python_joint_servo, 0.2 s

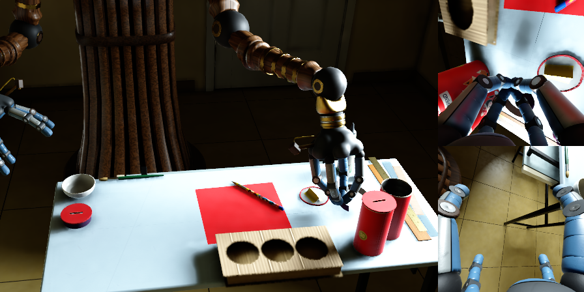R joints -50 -13 72 107 55 -97 20, 516 -295 7, 25 63 -74, 88 -47 -10, 195, tips 0 -110 179, 109 0 179, 0 109 179, -109 0 179. L joints 9 42 21 57 -6 -71 28, 904 509 49, 44 8 -90, -49 -81 -32, 2, tips 0 10 178, 11 1 177, 0 -11 177, -12 -2 177. Torso joints 368. Camera 1900 33 904, -82 14 -56, 15 99 3
right.servo_j([-0.879, -0.230, 1.253, 1.869, 0.968, -1.688, 0.346])
right.gripper.move(0.195)
right.move_thumb(0.000, -0.110, 0.179)
right.move_index(0.109, 0.000, 0.179)
right.move_middle(0.000, 0.109, 0.179)
right.move_ring(-0.109, 0.000, 0.179)
left.servo_j([0.163, 0.733, 0.359, 0.988, -0.112, -1.239, 0.497])
left.gripper.move(0.002)
left.move_thumb(0.000, 0.010, 0.178)
left.move_index(0.011, 0.001, 0.177)
left.move_middle(0.000, -0.011, 0.177)
left.move_ring(-0.012, -0.002, 0.177)
torso.move(0.368)

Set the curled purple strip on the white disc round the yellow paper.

left.servo_j([0.129, 0.691, 0.357, 1.129, -0.101, -1.338, 0.497])
left.gripper.move(0.000)
left.move_thumb(0.000, 0.004, 0.174)
left.move_index(0.003, 0.000, 0.172)
left.move_middle(0.000, -0.003, 0.172)
left.move_ring(-0.002, 0.000, 0.171)
